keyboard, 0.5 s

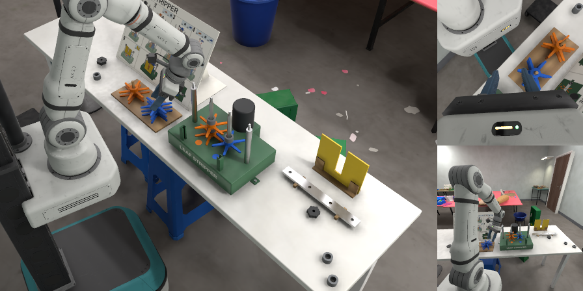R -194 1114 1166, -54 84 -1, -2 1 100, 48. Base. Camera 1252, 1 75 66, 100 -1 0

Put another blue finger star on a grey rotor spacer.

> a7 f25 w59 q35
